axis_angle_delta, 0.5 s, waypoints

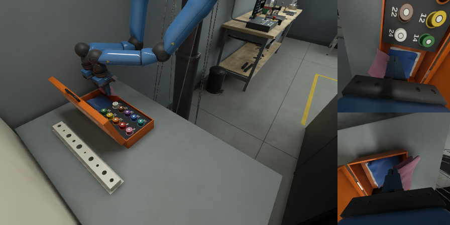R 447 -268 116, -6 4 -100, -100 0 6, 2. L 448 -160 117, -6 -2 -100, 100 0 -6, 2. Base. Camera 831 585 701, -58 -44 -69, -63 77 4

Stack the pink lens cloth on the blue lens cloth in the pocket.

right position: 3.9 0.1 -2.1; rotation: -0.02 -1.00 0.02 5.4; gripper: 0.0
left position: 3.9 0.1 -2.2; rotation: -0.03 -1.00 0.00 5.3; gripper: 0.0
base: 0.0 0.0 0.0
